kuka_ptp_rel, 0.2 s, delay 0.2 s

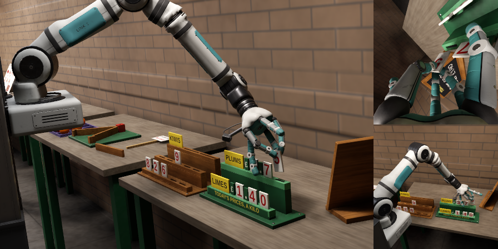R joints 16 54 90 -77 41 37, 659 -334 185, 15 -70 -70, 98 19 2, 2, tips 0 -8 146, 90 -29 144, 5 7 147, -6 8 146, -100 -32 140. Torso joints 865. Base. Camera -36 -1618 585, 32 93 -20, 94 -34 -9

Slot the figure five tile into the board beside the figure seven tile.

PTP_REL {A1 0.02, A2 0.32, A3 -0.02, A4 -0.36, A5 -0.07, A6 0.45}
GRIP(8.7)
